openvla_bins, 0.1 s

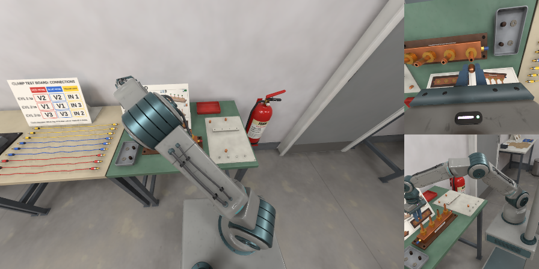R -291 -45 702, 0 65 76, -100 5 -4, 15. Base. Head -2 50. Camera 678, 0 -65 -76

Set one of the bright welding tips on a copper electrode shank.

128 133 130 128 128 128 0 128 128 128 128 128
